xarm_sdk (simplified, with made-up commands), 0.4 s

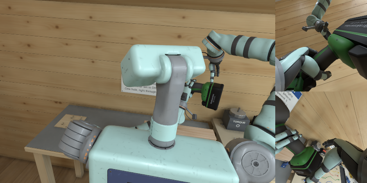R 485 -227 498, -8 -19 -98, 93 -37 0, 81, tips 13 -19 99, 18 97 100, 4 97 101. L 535 -153 436, 85 -49 22, 15 -17 -97, 36, tips 15 -11 103, 18 -63 105, 3 -55 103. Base. Camera -323 19 776, 89 12 -43, 16 -99 5
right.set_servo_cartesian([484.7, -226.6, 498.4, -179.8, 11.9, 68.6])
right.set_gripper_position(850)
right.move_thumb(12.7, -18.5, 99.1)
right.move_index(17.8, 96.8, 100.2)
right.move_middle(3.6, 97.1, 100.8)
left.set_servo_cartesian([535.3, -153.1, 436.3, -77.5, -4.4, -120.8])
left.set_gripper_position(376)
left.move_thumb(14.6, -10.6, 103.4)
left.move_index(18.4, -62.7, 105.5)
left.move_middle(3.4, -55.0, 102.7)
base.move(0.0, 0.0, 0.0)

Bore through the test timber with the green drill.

right.set_servo_cartesian([481.3, -230.5, 476.6, -179.9, 11.9, 68.6])
right.move_thumb(12.7, -15.4, 100.2)
right.move_index(17.7, 96.9, 99.2)
right.move_middle(3.6, 97.3, 100.6)
left.set_servo_cartesian([536.4, -154.9, 433.3, -78.7, -4.3, -121.2])
left.set_gripper_position(217)
left.move_thumb(17.4, -52.0, 91.6)
left.move_index(17.4, -44.5, 102.1)
left.move_middle(4.2, -45.7, 99.2)
base.move(0.0, -0.1, 0.0)
